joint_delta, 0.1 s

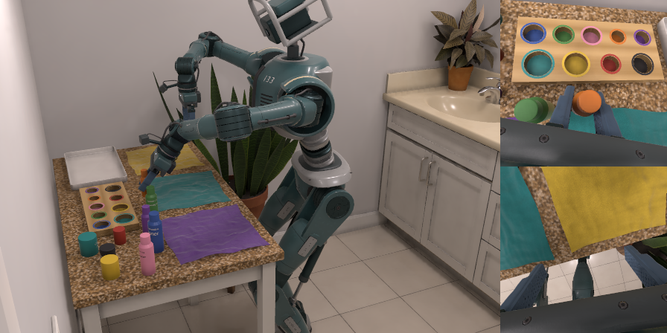R joints 109 50 -102 124 -78 86 -114, 364 -176 160, 0 0 -100, 11 -99 0, 110. L joints 101 41 -116 113 50 -61 85, 536 158 87, 61 -2 -79, -4 -100 -1, 27. Torso joints 364. Base. Camera 478 1645 785, -17 -90 -40, -98 19 -1

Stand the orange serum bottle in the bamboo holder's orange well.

R501500501500501501500500 L500455499417532544457497 B500500500
